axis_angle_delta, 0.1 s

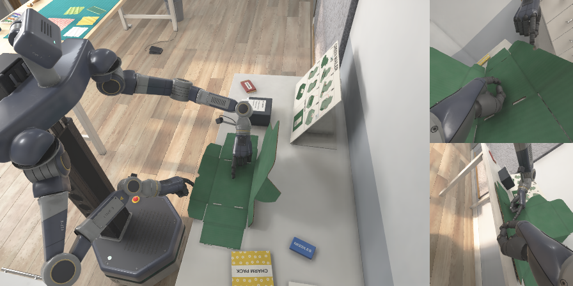R 402 -63 4, 40 -5 -92, 57 79 21, 0, tips 33 78 94, 30 106 123, 5 40 63, -10 37 59, -22 38 55. L 584 126 -9, 1 -22 -98, -8 97 -22, 0, tips 33 -78 95, 29 -117 118, 6 -40 64, -10 -37 59, -22 -37 55. Base. Camera 726 -608 973, -20 64 -74, 97 21 -8

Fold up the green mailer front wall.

right position: 1.1 0.0 2.1; rotation: 0.61 0.39 -0.69 0.7; thumb: 0.0 0.0 0.0; index: -0.2 0.4 -0.1; middle: 0.0 0.0 0.0; ring: 0.0 0.0 0.0; little: 0.0 0.0 0.0
left position: -0.1 0.0 -1.0; rotation: 1.00 0.05 -0.06 2.6; thumb: -0.1 0.1 0.0; index: -0.1 1.3 0.6; middle: 0.0 0.0 0.0; ring: 0.0 0.0 0.0; little: 0.0 0.0 0.0
base: 0.0 0.0 0.0
